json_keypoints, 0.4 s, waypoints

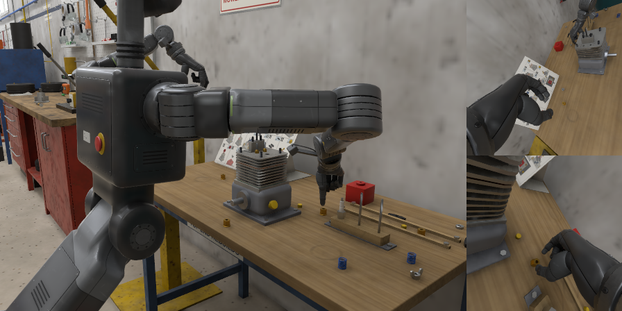R 543 -153 811, 0 0 -100, 81 59 0, 15, tips 15 26 124, 15 68 126, 6 43 74, -10 40 66, -22 39 60. L 409 363 1113, -1 -1 -100, -75 67 0, 26, tips 15 -26 124, 24 -67 126, 7 -68 125, -10 -41 66, -21 -40 59. Base. Camera -352 -892 1233, 58 78 -24, 80 -60 -1
{"right": {"points": [542.6, -153.1, 931.5, 528.6, -163.9, 811.5, 557.1, -143.0, 811.5], "thumb": [15.1, 25.5, 124.2], "index": [15.0, 68.4, 125.6], "middle": [6.1, 43.4, 74.3], "ring": [-10.1, 40.2, 66.2], "little": [-21.7, 39.5, 59.7]}, "left": {"points": [410.1, 363.5, 1233.0, 392.1, 378.2, 1113.1, 426.6, 347.5, 1113.0], "thumb": [15.3, -26.2, 124.5], "index": [24.1, -67.1, 125.5], "middle": [6.6, -67.6, 125.4], "ring": [-9.8, -40.7, 66.4], "little": [-21.1, -39.5, 59.3]}, "base": [0.0, 0.0, 0.000]}

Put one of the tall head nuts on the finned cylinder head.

{"right": {"points": [542.3, -157.2, 902.7, 527.8, -167.2, 782.6, 556.6, -146.3, 782.7], "thumb": [14.8, 24.8, 124.2], "index": [14.8, 68.6, 125.6], "middle": [5.9, 43.7, 74.0], "ring": [-10.1, 39.6, 66.2], "little": [-21.2, 39.7, 59.9]}, "left": {"points": [410.1, 363.5, 1233.0, 392.0, 378.4, 1113.0, 426.7, 347.4, 1113.0], "thumb": [15.2, -26.1, 124.5], "middle": [6.6, -67.7, 125.4], "little": [-20.8, -39.5, 59.4]}}
